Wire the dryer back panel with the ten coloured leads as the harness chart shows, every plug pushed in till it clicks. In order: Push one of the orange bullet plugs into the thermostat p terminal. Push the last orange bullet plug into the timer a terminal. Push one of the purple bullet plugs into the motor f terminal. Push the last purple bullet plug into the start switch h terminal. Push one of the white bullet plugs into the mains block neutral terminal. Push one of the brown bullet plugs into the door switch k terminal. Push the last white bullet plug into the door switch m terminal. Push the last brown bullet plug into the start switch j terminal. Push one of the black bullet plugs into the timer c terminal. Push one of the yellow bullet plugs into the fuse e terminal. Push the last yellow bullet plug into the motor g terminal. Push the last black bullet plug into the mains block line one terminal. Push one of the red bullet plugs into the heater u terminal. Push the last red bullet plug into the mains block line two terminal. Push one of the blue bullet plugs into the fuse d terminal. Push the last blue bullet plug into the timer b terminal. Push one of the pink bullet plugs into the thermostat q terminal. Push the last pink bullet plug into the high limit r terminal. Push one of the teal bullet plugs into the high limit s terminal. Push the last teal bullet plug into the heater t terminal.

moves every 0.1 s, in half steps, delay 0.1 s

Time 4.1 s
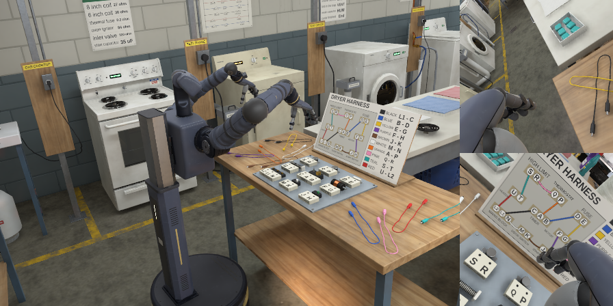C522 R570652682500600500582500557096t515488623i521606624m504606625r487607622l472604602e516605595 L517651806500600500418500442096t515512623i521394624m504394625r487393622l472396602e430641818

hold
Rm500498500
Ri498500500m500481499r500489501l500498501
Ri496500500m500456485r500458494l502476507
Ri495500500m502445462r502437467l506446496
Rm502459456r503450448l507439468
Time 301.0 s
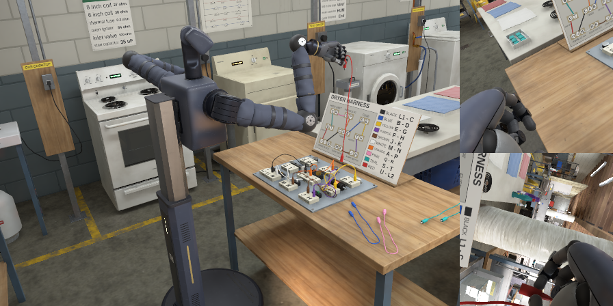C522 R612581659580544459548496588000t517536606i518557608m507545562r490543556l478542551e566630627 L461649779512594468406500465014t517473606i517433608m506456574r490460566l478461560e372572748

R405496583503476500500e518450484
R405498581502476503500e536416447
R408504574501478504500e528412463
R407504577501476504500e510430503
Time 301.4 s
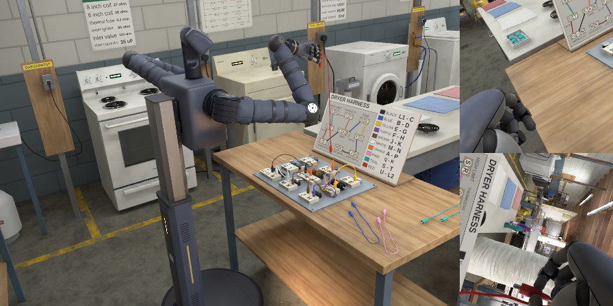C522 R589581680586544475529496596000t517536606i518557608m507545562r490543556l478542551e570615625 L461649779512594468406500465014t517473606i517433608m506456574r490460566l478461560e372572748

R406500582502476503500e498446531
R404500586502476503500e489458550
R404500586502476503500e484456553 Le500500500
R406498582501476502500e485436541
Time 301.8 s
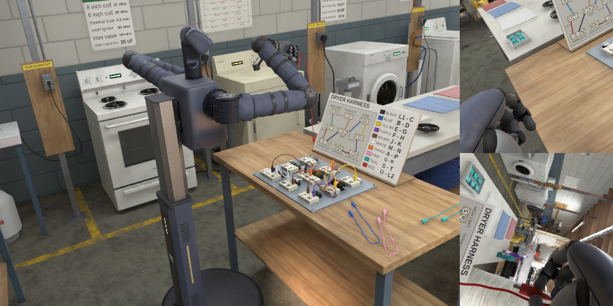C522 R568581699589545491512496599000t517536606i518557608m507545562r490543556l478542551e568604635 L461649780512594468406500465014t517473606i517433608m506456574r490460566l478461560e372572748

R406498578501476502500e484418529
R406498578501474502500e477412526
R405498581501474502500e470410527
R406500582501476502500e463408527
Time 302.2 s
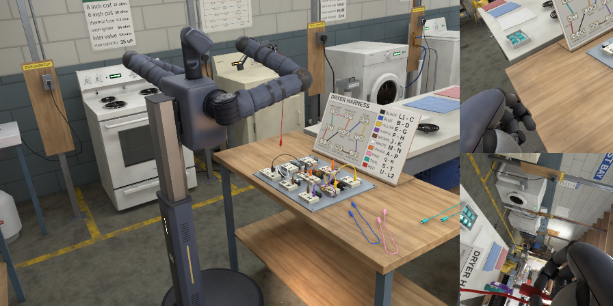C522 R547581717589545508493497600000t517536606i518557608m507545562r490543556l478542551e562585641 L461649779512594468406500465014t517473606i517433608m506456574r490460566l478461560e372572748

R408504584502476503500e456418532
R408510581502476503500e454454546
R409520578501476502500e453472551
R413536578501474502500e449458539
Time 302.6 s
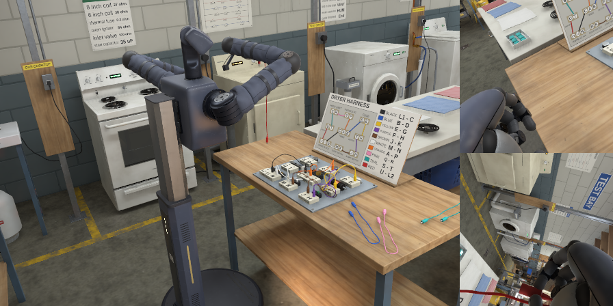C522 R526584735586545523476497597000t517536606i518557608m507545562r490543556l478542551e552573651 L461649779512594468406500465014t517473606i517433608m506456574r490460566l478461560e372572748

R421554572501478502500e452460532
R430576560501482502500
R445596547501484502500
R462610537501488502500
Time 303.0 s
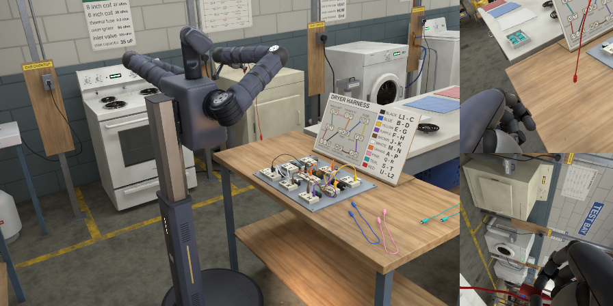C522 R510600749582545534463497593000t517536606i518557608m507545562r490543556l478542551e543572661 L461649779512594468406500465014t517473606i517433608m506456574r490460566l478461560e372572748

R478614524501492502500
R487610512t501518489i504482488e503570528
R492594503503496500500t500514492i503486491m500500499r499501498l500501499e510586520
R496572501t500510495i502490494e512596513
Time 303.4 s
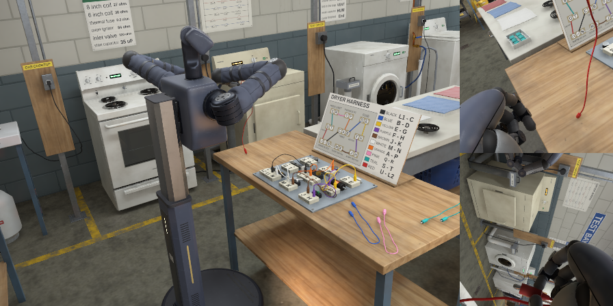C522 R507623753580546538459496591000t517536606i519556608m507545562r490543556l478542551e543588667 L461649779512594468406500465014t517473606i517433608m506456574r490460566l478461560e372572748

R499546498r500500499e507574507
R502520499e502536503
hold
hold
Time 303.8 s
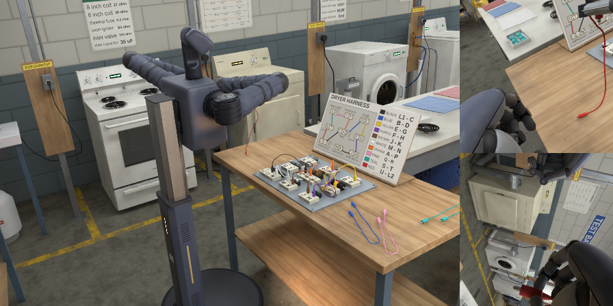C522 R507630753580545539459495591000t516535606i518556608m507545562r490543555l478543550e544598668 L461649779512594468406500465014t517473606i517433608m506456574r490460566l478461560e372572748

hold
hold
R515514487500504500500e510532493
R532534472500508500500e522572482 Le499500498
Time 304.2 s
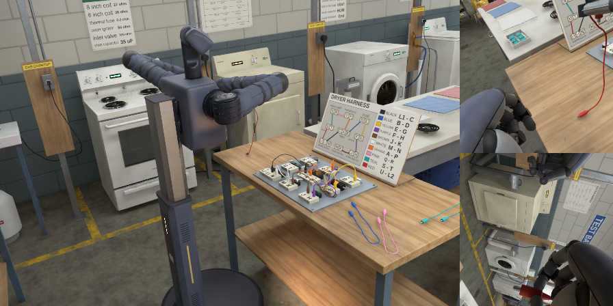C522 R508631752581545538460495592000t516535606i518556608m507545562r490543555l478543550e545601668 L461649780512594468406500465014t517473606i517433608m506456574r490460566l478461560e372572748

R551556458498512501500t501512493i502489493m500500501r500500501l501499501e530604466
R563570447500516500500t501511494i502490494e531616451
R568576441500518500500t501512493i502489493e525628435
R567576439499518498500t502514492i503487492e522600432
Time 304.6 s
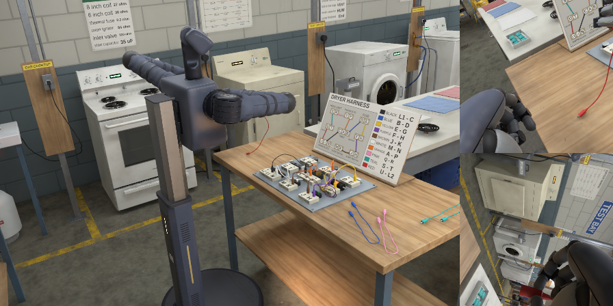C522 R521645741584546529470495595000t516536606i518556608m507545562r490543556l478542551e552626657 L461649779512594468406500465014t517473606i517433608m506456574r490460566l478461560e372572748

R566578440499518498500t502516490i503485490
R567576442502516499500t503518488i504483488
R568576444500516500500t502516490i503485490
R568578441499518498500t501512493i502488493r500500499e519528434
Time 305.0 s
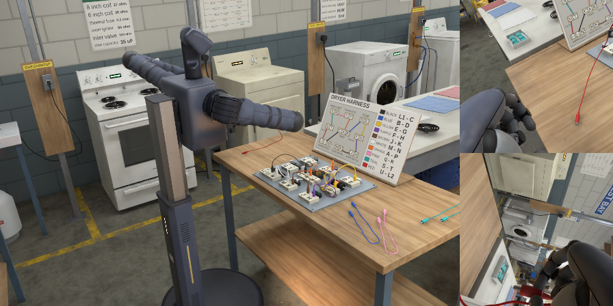C522 R536662728587546518482496598000t516536606i519556608m507545562r490543556l478542551e557637642 L461649779512594468406500465014t517473606i517433608m506456574r490460566l478461560e372572748

R567576442499518498500t501510495i502490494e516524437
R567576442500518500500e513526436
R568578444500518500500e510526436
R565578446500516500500e506522439
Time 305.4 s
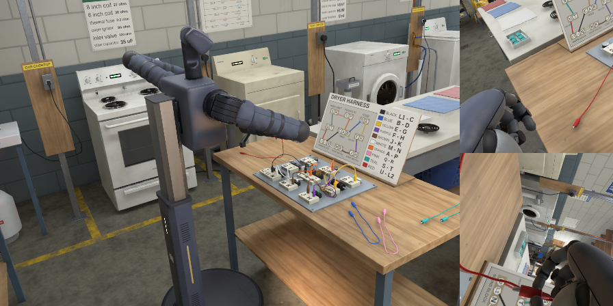C522 R551679715589545506496496600000t516535606i520556608m507545562r490543555l478542551e560643628 L461649779512594468406500465014t517473606i517433608m506456574r490460566l478461560e372572748

R554580451500510500500e500522448
R542578460500506500500e497522458
R529568472e495520472
R517552483e493514483
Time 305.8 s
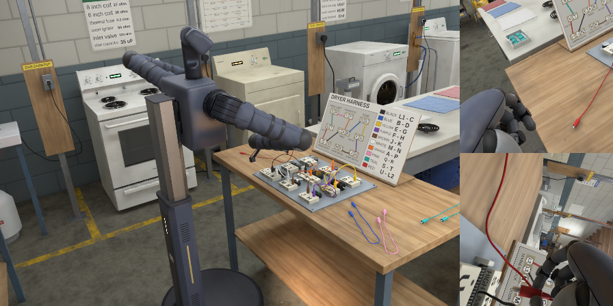C522 R560696706589546501501496600000t516535606i520556608m507545562r490543555l478542551e560647618 L461649779512594468406500465014t517473606i517433608m506456574r490460566l478461560e372572748

R509528491
Rt503511494i501489494
hold
hold
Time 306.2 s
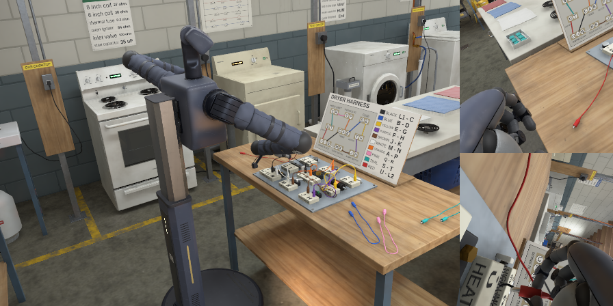C522 R561699705589546501501496600000t516535607i523556608m507545562r490543555l478542551e559648617 L461649779512594468406500465014t517473606i517433608m506456574r490460566l478461560e372572748

hold
hold
hold
hold
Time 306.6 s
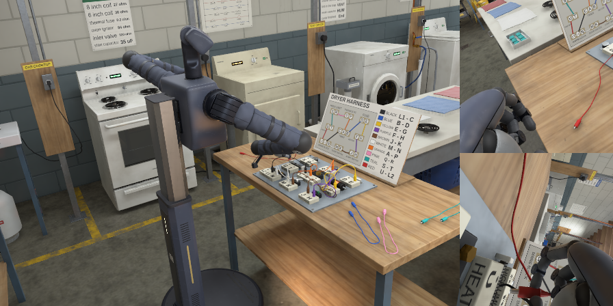C522 R561699705589546501501496600000t516535607i524556608m507545562r490543555l478542551e559648617 L461649779512594468406500465014t517473606i517433608m506456574r490460566l478461560e372572748

hold
hold
hold
hold
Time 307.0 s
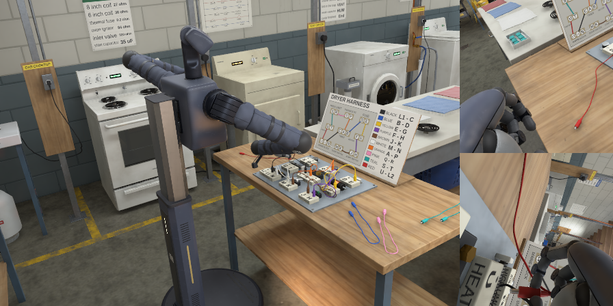C522 R561699705589546501501496600000t516535607i524556608m507545562r490543555l478542551e559648617 L461649779512594468406500465014t517473606i517433608m506456574r490460566l478461560e372572748

hold
R501508504
R503514510503502500500t502513493
R503518510
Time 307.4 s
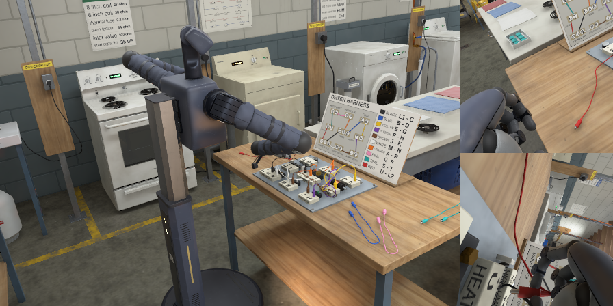C522 R562701706589546501502495600000t516535607i524556608m507545562r490543555l478542551e559649618 L461649779512594468406500465014t517473606i517433608m506456574r490460566l478461560e372572748

R502518506
R500510503
hold
R500500500
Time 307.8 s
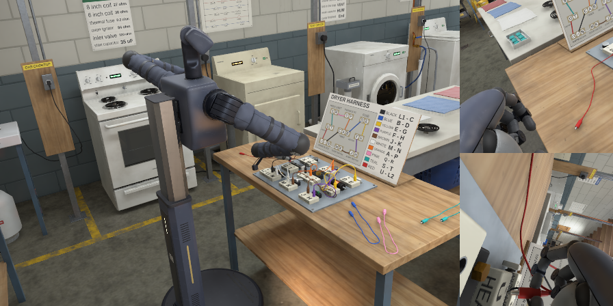C522 R562703707589546501502494600000t515535607i524556608m507545562r490543555l478542551e558650619 L461649779512594468406500465014t517473606i517433608m506456574r490460566l478461560e372572748

hold
hold
R501502502502498499500
R500504503
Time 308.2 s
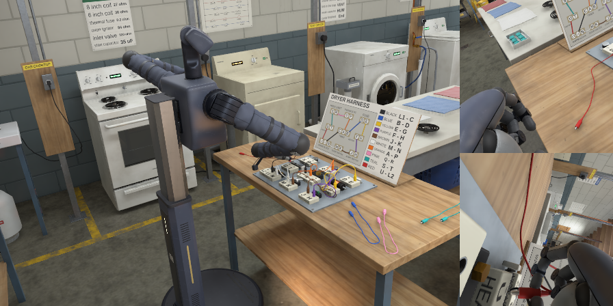C522 R562703707589545502501494600000t515535607i524556608m507545562r490543555l478542551e558650619 L461649779512594468406500465014t517473606i517433608m506456574r490460566l478461560e372572748

R501504502
R501504502
R500506500
R500508500
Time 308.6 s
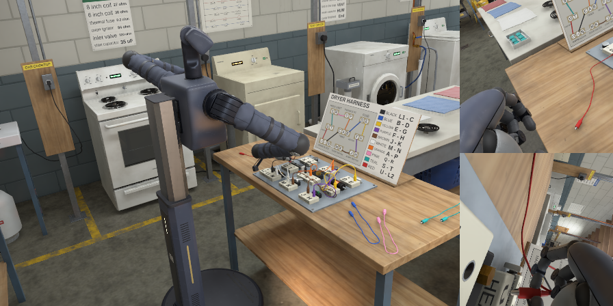C522 R562704707589545502501494600000t515535607i524556608m507545562r490543555l478542551e557651619 L461649779512594468406500465014t517473606i517433608m506456574r490460566l478461560e372572748

R500508500
R499508498
Rt505514492i498488493
R499504498500500500500t505516490i498486491
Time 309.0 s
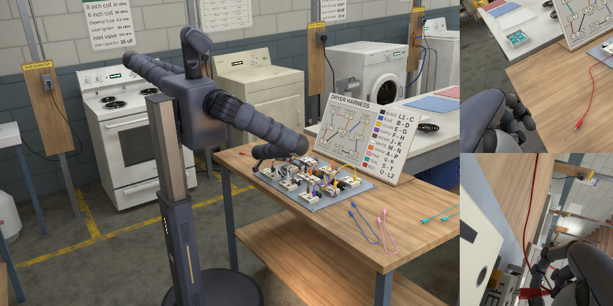C522 R562705707589545502501494600000t514536606i522556608m507545562r490543555l478542551e557651619 L461649779512594468406500465014t517473606i517433608m506456574r490460566l478461560e372572748

Rt506519489i500483489
Rt507521486i504481486
Rt508523484i505479484
R499500498t508525482i505477482
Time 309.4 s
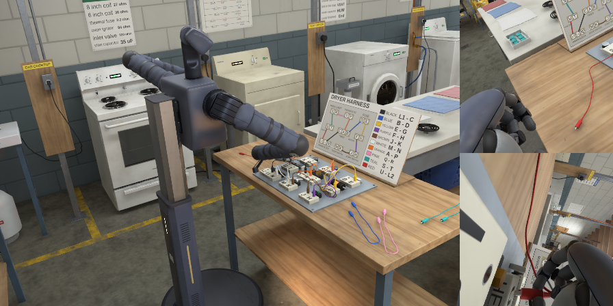C522 R562706707589545502501494600000t513536606i519556608m507545562r490543555l478542551e557652619 L461649779512594468406500465014t517473606i517433608m506456574r490460566l478461560e372572748

R496500495
R494502492
R493504490
R493506490
